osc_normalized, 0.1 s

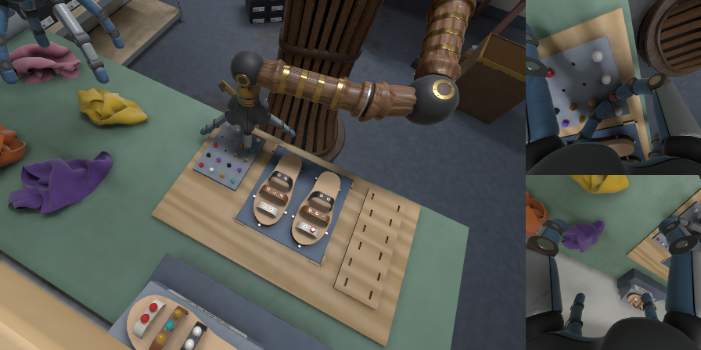R 555 -607 350, 28 1 -96, 47 87 14, 195, tips 0 -110 179, 109 0 179, 0 109 179, -109 0 179. L 479 -242 31, -1 1 -100, -99 -13 1, 21, tips 0 21 163, 146 0 158, 0 -20 162, -146 0 158. Camera 945 -174 743, -42 0 -91, -13 99 6

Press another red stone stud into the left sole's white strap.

[0.000, 0.000, 0.000, 0.000, 0.000, 0.000, -1.00, 0.000, 0.000, 0.000, 0.000, 0.000, 0.000, 0.000, 0.000, 0.000, 0.000, 0.000, 0.000, 0.000, -0.001, -0.012, 0.000, 0.000, 0.000, 0.84, 0.000, -0.016, 0.000, 0.000, 0.000, 0.000, 0.000, 0.013, 0.003, 0.000, 0.000, 0.000]
